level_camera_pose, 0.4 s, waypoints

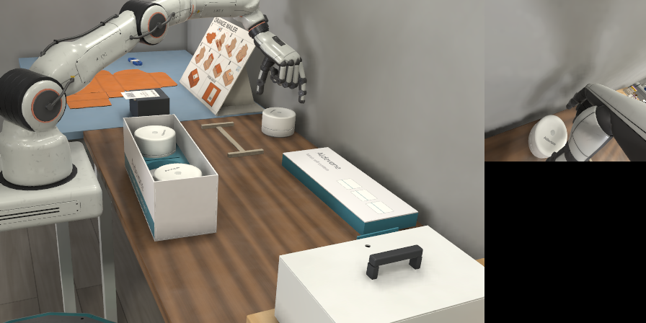R 146 523 1718, -1 100 0, 88 1 -47, 84, tips 21 -6 177, 21 138 178, 9 62 105, -14 57 94, -31 55 85. Base. Camera 655, 2 41 91, 100 -5 0
R536631679499600500588501453084t500500500i500500500m500500500r500500500l500500500 B500500500

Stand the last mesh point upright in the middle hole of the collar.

R536649679500600500589500454084
